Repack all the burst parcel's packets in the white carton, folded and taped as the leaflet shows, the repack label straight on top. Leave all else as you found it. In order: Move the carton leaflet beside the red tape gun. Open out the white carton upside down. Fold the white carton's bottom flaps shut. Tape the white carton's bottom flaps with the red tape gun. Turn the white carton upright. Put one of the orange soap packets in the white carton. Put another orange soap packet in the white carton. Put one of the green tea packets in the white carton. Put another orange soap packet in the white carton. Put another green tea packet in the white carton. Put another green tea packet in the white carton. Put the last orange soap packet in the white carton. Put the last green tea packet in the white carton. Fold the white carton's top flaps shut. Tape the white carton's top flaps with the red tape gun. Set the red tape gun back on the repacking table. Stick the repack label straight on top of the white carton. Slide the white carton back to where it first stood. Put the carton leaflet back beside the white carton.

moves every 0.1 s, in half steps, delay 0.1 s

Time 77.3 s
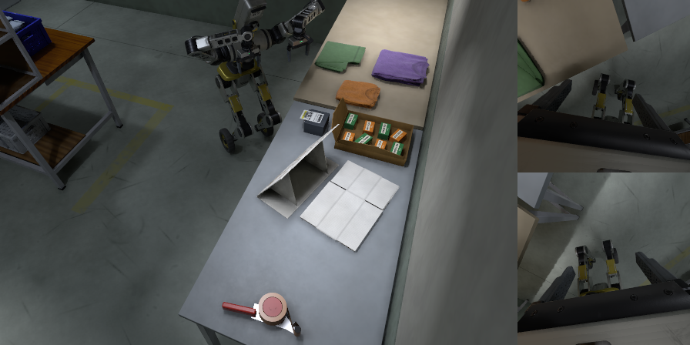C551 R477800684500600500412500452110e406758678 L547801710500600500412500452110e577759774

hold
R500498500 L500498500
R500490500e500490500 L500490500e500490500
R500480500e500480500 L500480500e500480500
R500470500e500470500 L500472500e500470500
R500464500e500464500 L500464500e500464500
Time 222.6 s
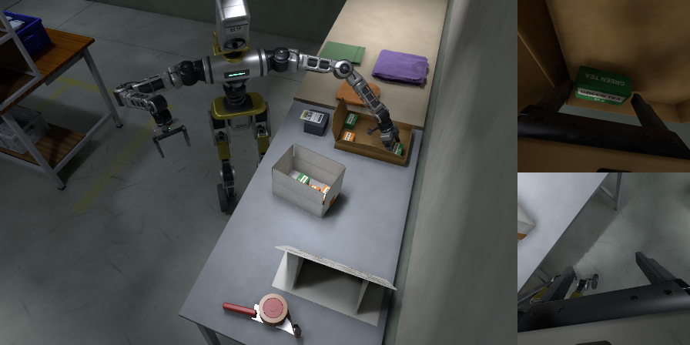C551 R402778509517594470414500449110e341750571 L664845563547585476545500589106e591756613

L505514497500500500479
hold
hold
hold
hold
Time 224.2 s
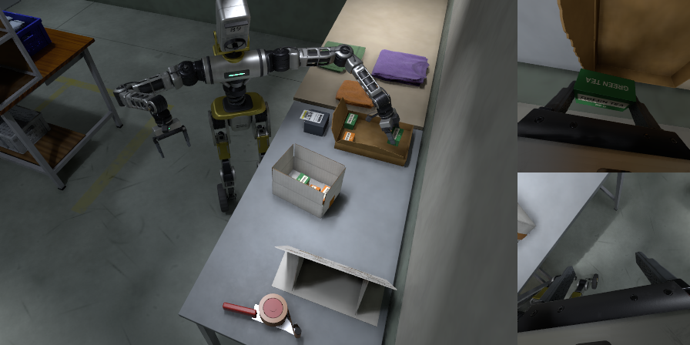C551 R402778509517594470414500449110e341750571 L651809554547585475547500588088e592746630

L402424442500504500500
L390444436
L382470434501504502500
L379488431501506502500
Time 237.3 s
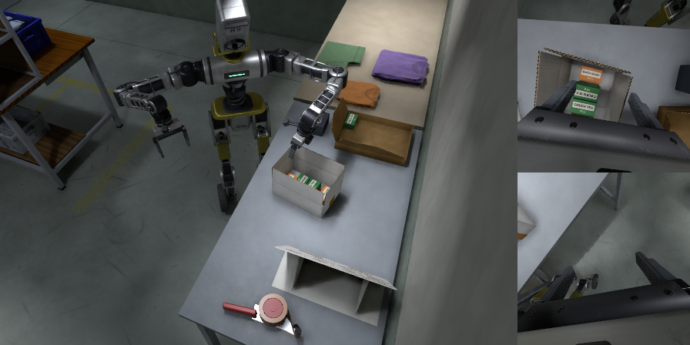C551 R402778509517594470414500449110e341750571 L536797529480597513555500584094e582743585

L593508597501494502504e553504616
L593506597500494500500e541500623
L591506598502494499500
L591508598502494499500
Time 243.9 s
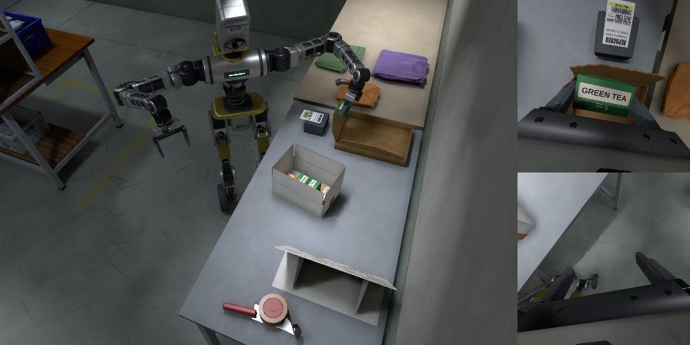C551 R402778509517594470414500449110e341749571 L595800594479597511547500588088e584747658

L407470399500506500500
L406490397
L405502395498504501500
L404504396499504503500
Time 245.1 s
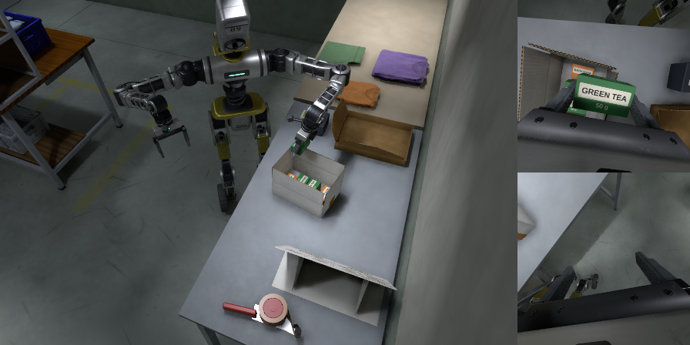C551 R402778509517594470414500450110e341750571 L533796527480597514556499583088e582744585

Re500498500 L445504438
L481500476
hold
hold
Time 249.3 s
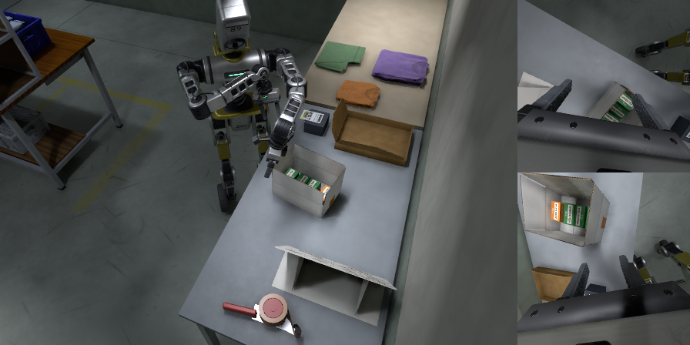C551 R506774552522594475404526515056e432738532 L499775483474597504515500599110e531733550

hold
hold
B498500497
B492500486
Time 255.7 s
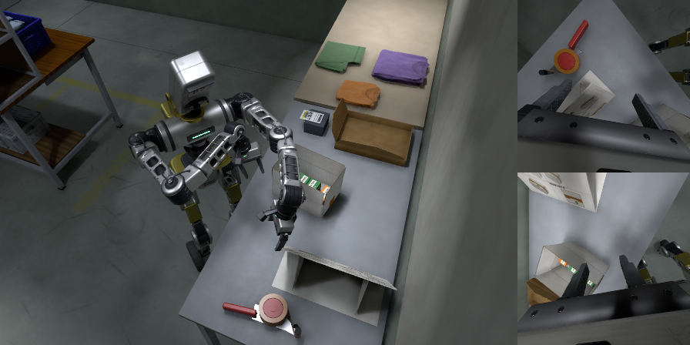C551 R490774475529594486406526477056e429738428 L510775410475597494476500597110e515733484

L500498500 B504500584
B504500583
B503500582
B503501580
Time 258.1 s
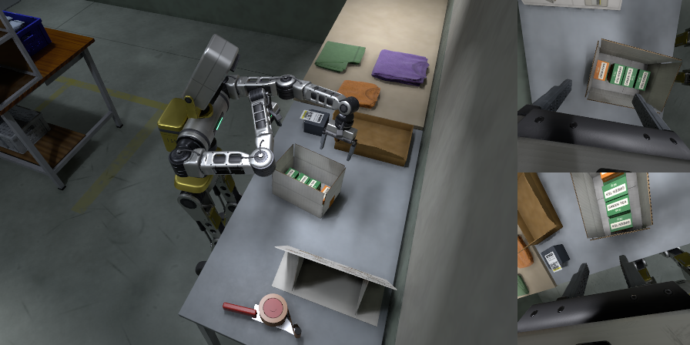C551 R509775531532594509445526420056e495738456 L568775496485597478418500557110e522733554

R506606490 L503544492
R506596490500502500500 L505584487500502500500
R504560494 L504604485
R501520497 L505598487500502500500
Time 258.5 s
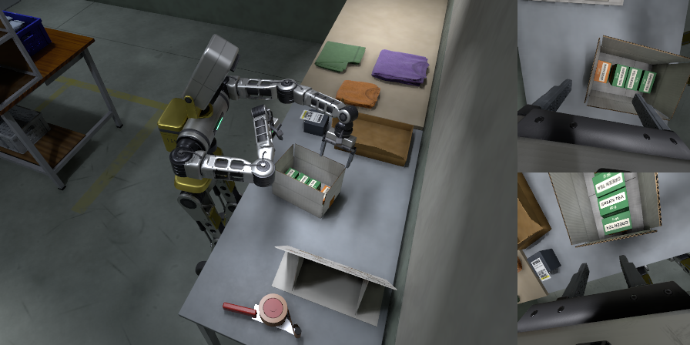C551 R510796529532595508444525421056e495749453 L568787494485597479418500557110e522738553

L503558492
L501520497
hold
hold
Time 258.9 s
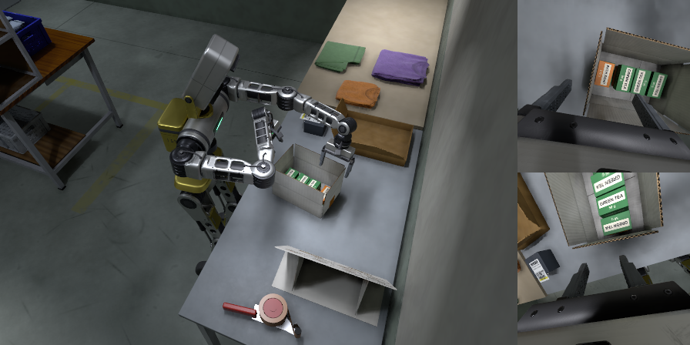C551 R510797529532594508444526421056e495750453 L569798492485597479418500558110e522745551

R500500500
hold
R502520504 L500514500
R508554507 L498540501
R516572505e497532504 L494554505
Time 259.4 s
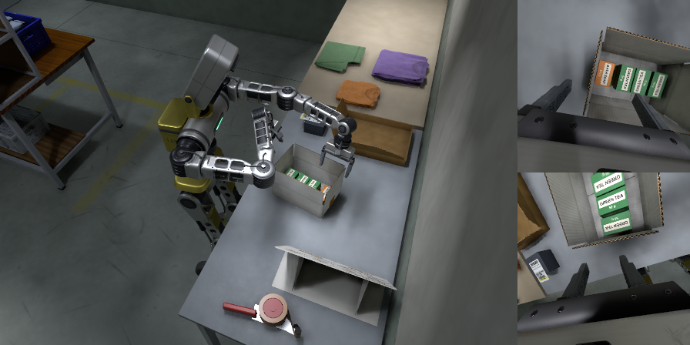C551 R510798529532594508444526421056e495751453 L569799492485597479418500558110e522746551

R526566498e496526497 L486548512
R536542487497502499500e497514495 L471530519504500498500e512504556
R545518473488502499500e500496496 L458512528508500494500
R547508465479502497500 L453502532512500492500
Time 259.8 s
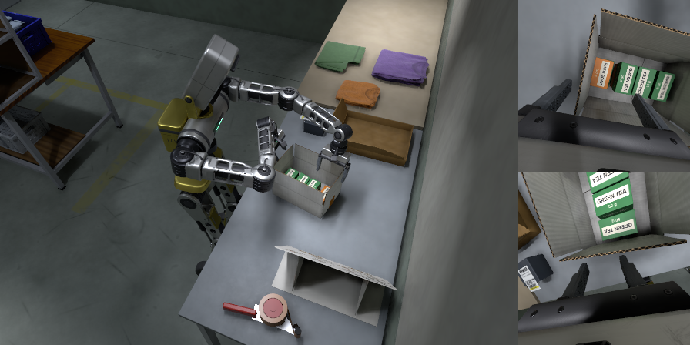C551 R516811529532595507444525421056e494757453 L565808495486597480418500558110e524750558

R547510465470504495500 L456508533515500490500
R549520464464504491500 L462514528515502490500
R549532464462502490500 L466518521513502491500
R543542470465502488500 L470522520514500493500
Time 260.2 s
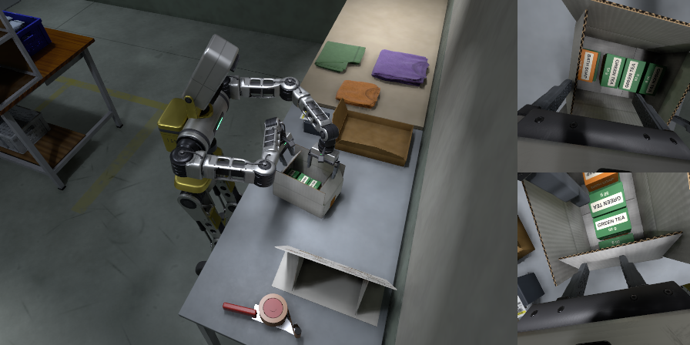C551 R525814522534593488442511419056e495754458 L557810501494599489418501558110e525747570

R533550477473500482500 L471530519518500491500
R522546485481500480500 L473540518516500492500
R511532490488500486500 L473552518513502494500e500510500
R506518495494500492500e499502512 L477562516510502497500e500516500
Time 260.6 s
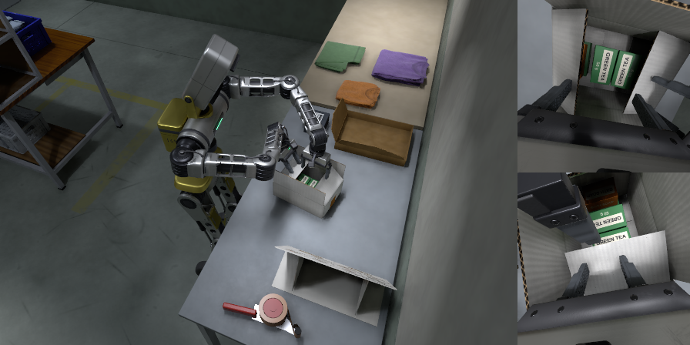C551 R532823518543585469442500419056e495757466 L551816505502600500418501557110e525747572

R504510496 L487560509
R488480504501492502497 L493546504
R460438513505478511497 L496524502
R442402509507462514472 L498508501
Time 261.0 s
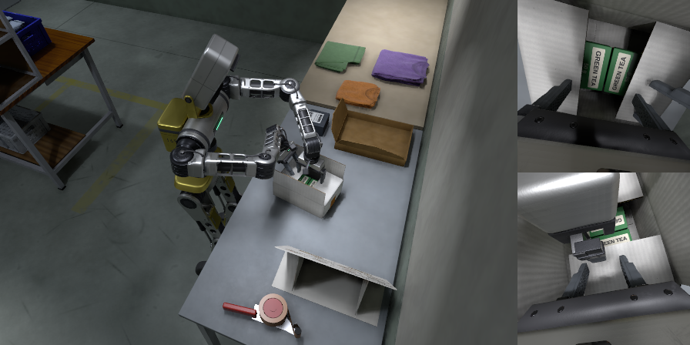C551 R531822518546583470446500416053e496754465 L548827508503600504418501558110e525751571

R440390487508448516500e496428415 Le500502500
R444398463505436515475
R446416444503430514500
R448444423500428513500
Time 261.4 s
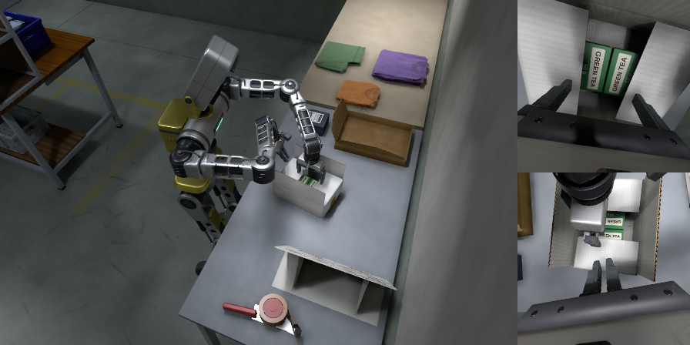C551 R518800513544589492484500401000e492740442 L548827508503600504418501558110e525751571

R452476403498426514500
R452500390497426513500e398498349
R453514387498426510500
R466538414497442508500
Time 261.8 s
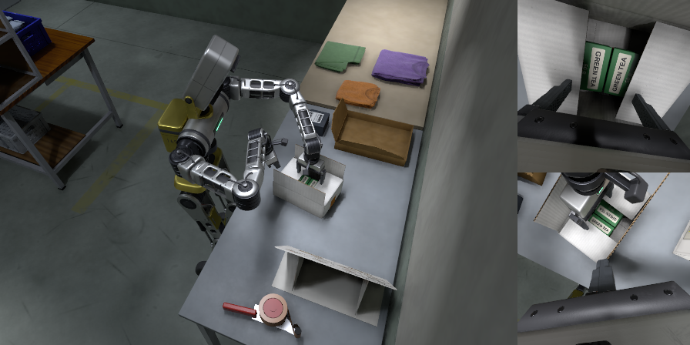C551 R509795495536593511531499405000e478739418 L548827508503600504418500558110e525751571

R490574458498468505500
R517574503499486503500
R532540533
R538508550499502498500
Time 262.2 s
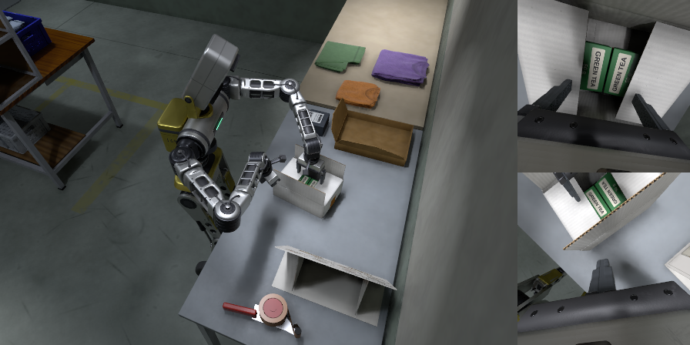C551 R506807485528594520557501418000e466747407 L548827507503600504418500558110e525751571

R540494558502504495500
R542498557505506493500
R541508556508510489500e538512546
R540518554508512485500e533516539
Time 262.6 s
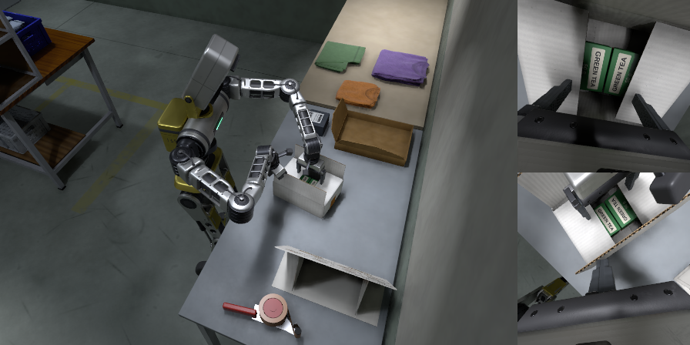C551 R515809498532593521554500416000e479749419 L548827508503600504419500558110e525751571

R541530551509512482500
R537544542510512484500
R529552532510512484500
R522556522508510485500
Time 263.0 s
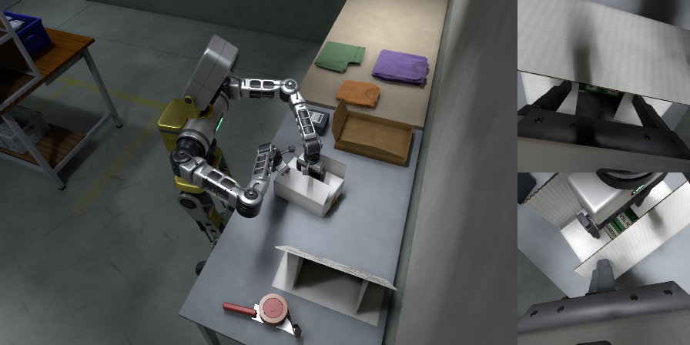C551 R522815507542588523548500412000e483755425 L548827508504600504419500558110e525751571

R514556515507508487500
R508544507504506491500 L497474499
R504524503 L499418498
L502374499
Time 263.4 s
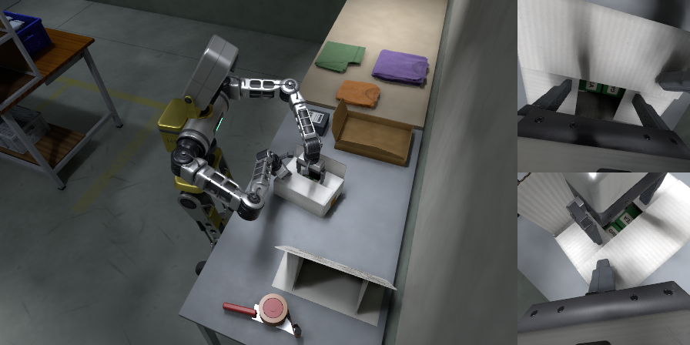C551 R525824511552582524542500409000e483765428 L547825508503600504419500558110e525750572

L502362499e497428513
L515386517492500506487e495444531
L541424547478500518500
L564464575462500528482
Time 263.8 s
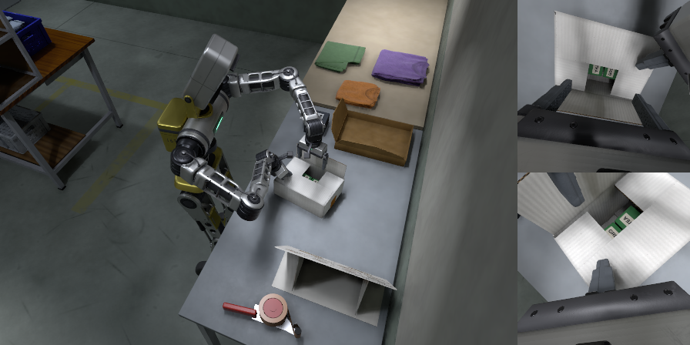C551 R525824511553581525542500409000e483765428 L548799509502600502419501558099e525737576

L578492591456500533500
L574520586457500530489
L560546571462500528500
L535564539473500518500
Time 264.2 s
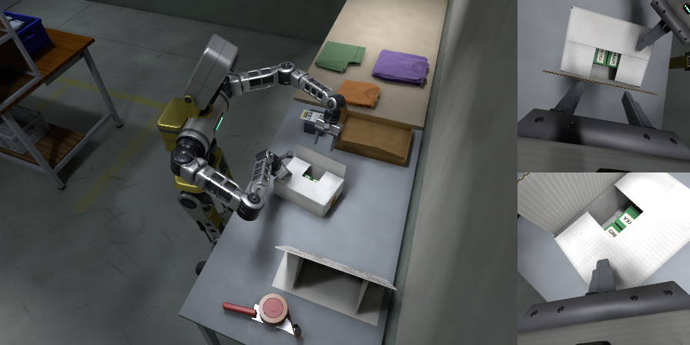C551 R525824511553581524542500409000e483765428 L563795526480594473419500558070e523745592

L503572496488500508500e499536494
L478554464
L466520450
L461500444
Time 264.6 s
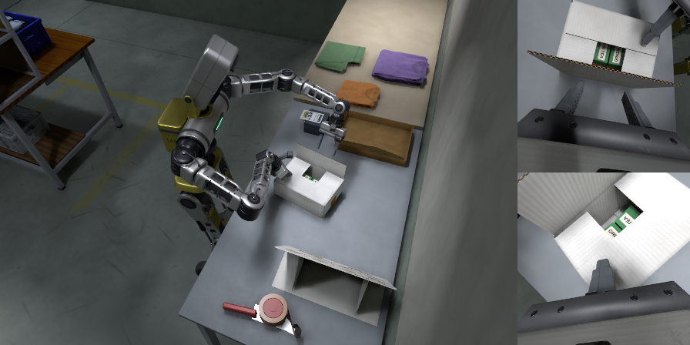C551 R525824511553581524542500409000e483765428 L565808527472588462419500558070e523753592

L458500443
L457512441
L459528440e503510479
L462542445e505514473
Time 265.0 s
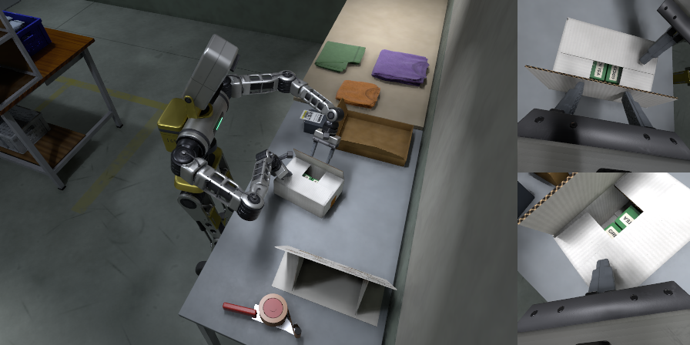C551 R525824511553582524542500409000e483765428 L557809516473589462418500558070e523754590

L468552453
L474560466
L484560477
L487548482502490504500
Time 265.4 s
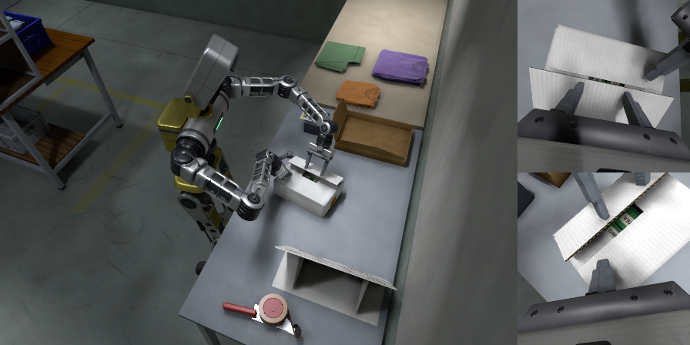C551 R525824511553582524542500409000e483765428 L550821507473588462418500558070e523760585

L486524485506472508500
L482510487506460508500
L479508493504456504500e496490529
L476514501500456500500e494488541
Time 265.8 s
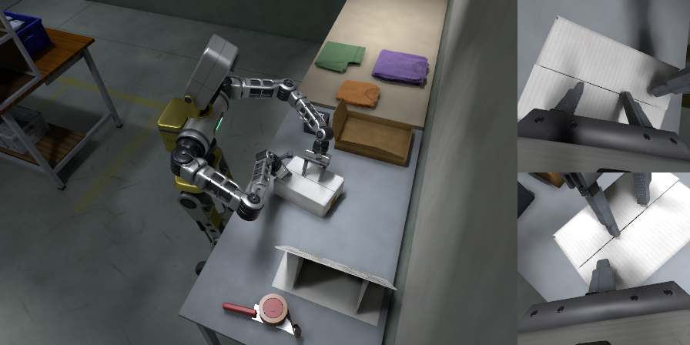C551 R525824511553581524542500409000e483765428 L548824504477589460410496543070e523761586

L474518506497458495500
L477520507497468495500
L483518506
hold
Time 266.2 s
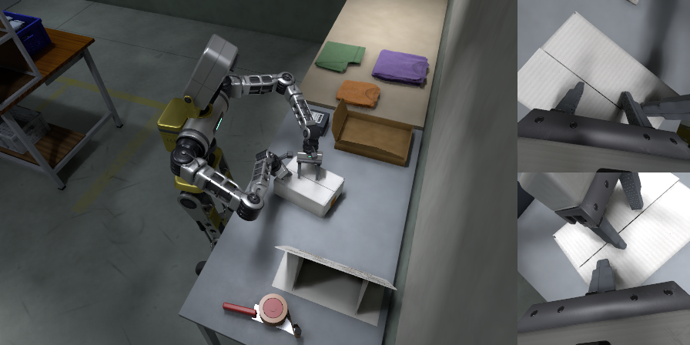C551 R525824511553581524542500409000e483765428 L544825503495588453401502514069e521758594

hold
L491520504
R494488487499502503500
R480446465
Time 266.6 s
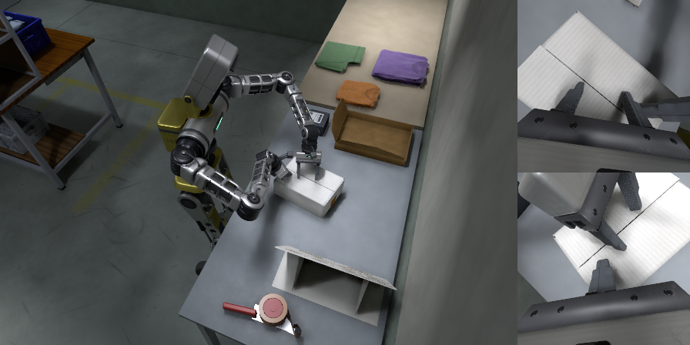C551 R525824510552582524542500409000e483765428 L544825503495588452401502513069e521758595

R472410438500504504510e472434438 L491518504504500503500
R468406418499508512508e457422427
R468412404498510519511e442428428
R468416400499512521500e430432426
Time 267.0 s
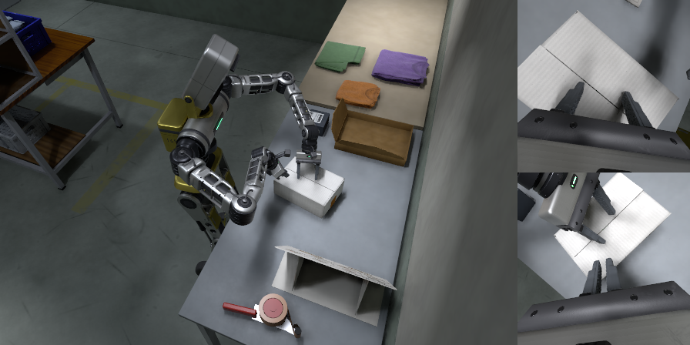C551 R518805494547586521537502407011e474750413 L544825503495588452401501513069e521758595

R465422394497512521506
R464430388497512521500
R461444381496514524507
R460462375497516526500
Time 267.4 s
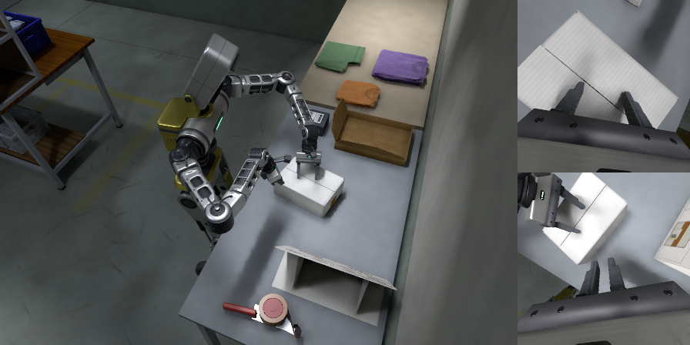C551 R510790470535592515527506404024e455740399 L543825503495588452401501513069e521758595

R458478371497516526507
R456488368497516526500
R456494366498516528507
R456498366496516529500
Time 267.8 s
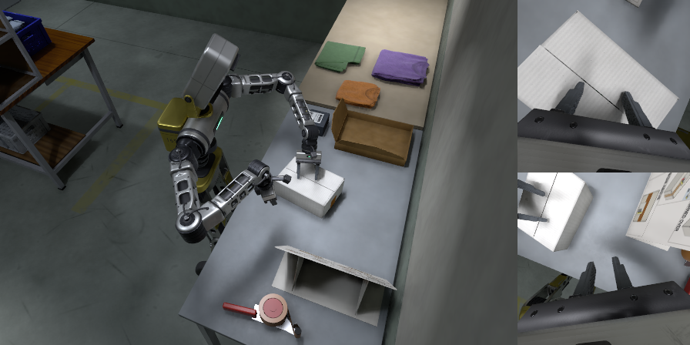C551 R502786442518598511514509401038e434741393 L543825503495588452401501513069e521758595

R456502368495516527506
R456506368497516526500
R456510368498518528507
R455514368496516529500
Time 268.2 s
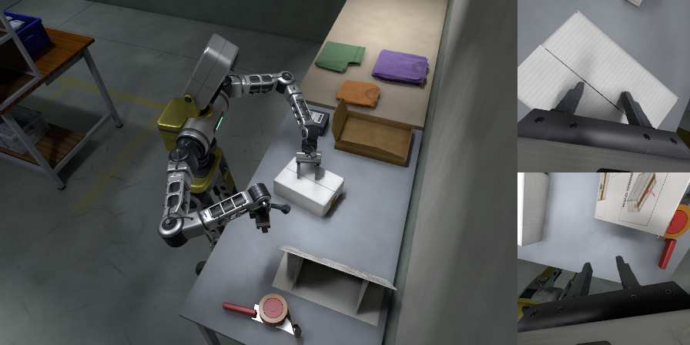C551 R494787418503600509502509400051e425742392 L543825503495588452401501513069e521758595

R456526372495516527506
R457546378496516524500
R461568390497514521505e500504500 Le501506497
R467588402496512520500
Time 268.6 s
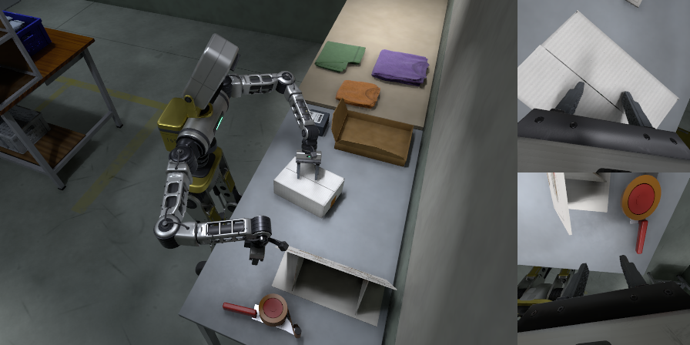C551 R484797389483598508488506401062e421744392 L543825503495588452401501513069e521758595

R472598411495510518504
R472606416497510517500
R472606418496510515504
R472606418496510515500
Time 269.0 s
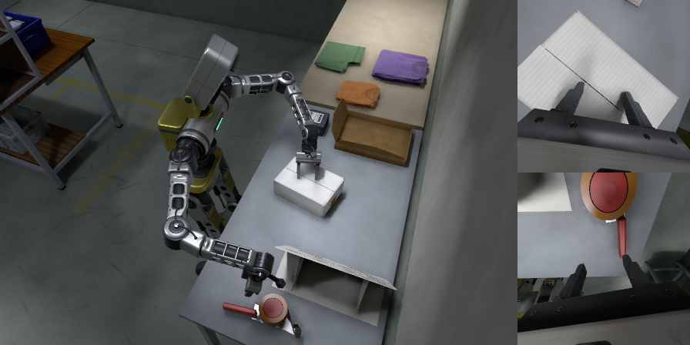C551 R479815373473596508481503402070e426747392 L543825503495588452401501513069e521758595

R477582436497506513500
R488540468
R497510490
hold
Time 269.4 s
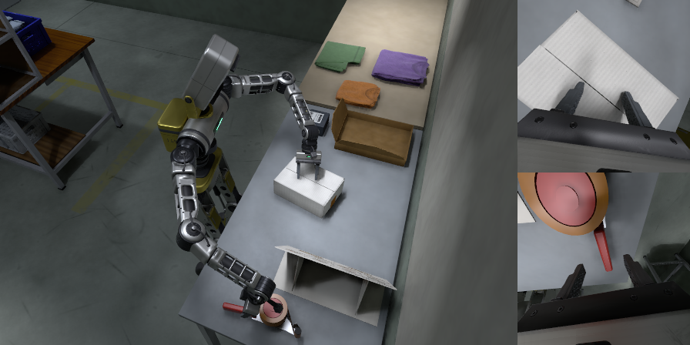C551 R475829362467594509477501403070e436753393 L543825503495588452401501513069e521758595

hold
hold
R502532499500502500489
R503562496500504500479
R503572496
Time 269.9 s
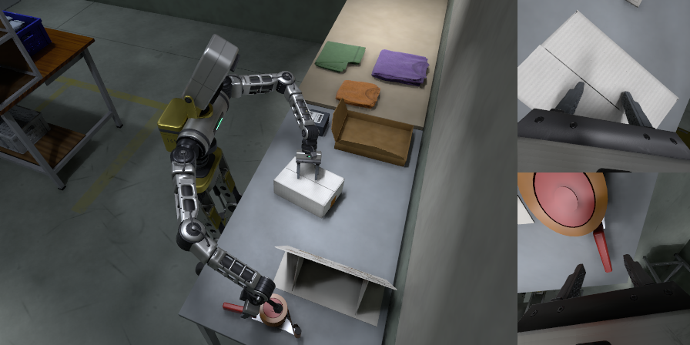C551 R475833362467594508476500403049e438756394 L543825503495588452401501513069e521758595

R504566498500502500495
R502560499
R502550499498500501488
R500532500
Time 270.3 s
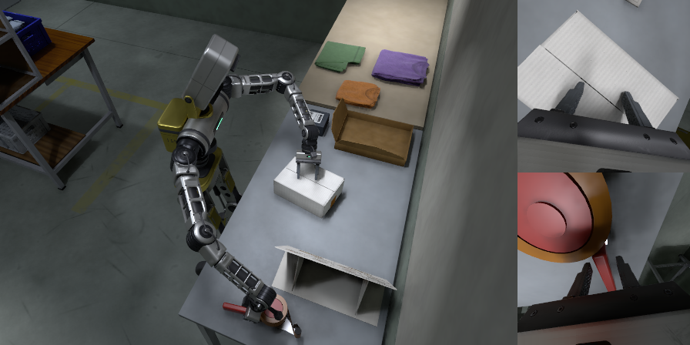C551 R476845362467594509475501403044e443762397 L543825503495588452401501513069e521758595

R502516499499500498468
hold
hold
hold
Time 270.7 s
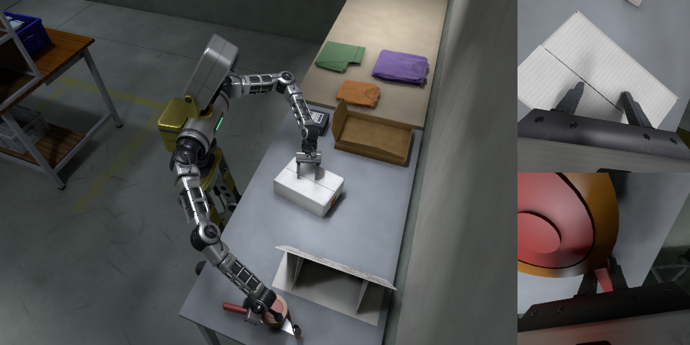C551 R476850362467594509475500403022e445765398 L543825503495588452401501513069e521758595

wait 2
R498458501e479462484 L493520504
R496410502 L493522504
R494378505
R489368510
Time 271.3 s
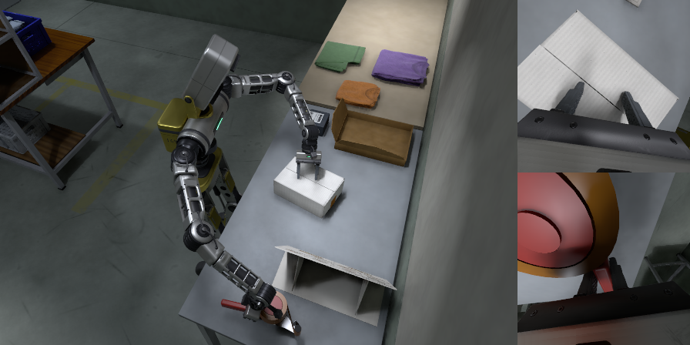C551 R475838362466594508475500403022e441758395 L543825503495588452401501513069e521758595

R486366512
R487366513502502499500
R498368519502506499500
R512370528503510496500
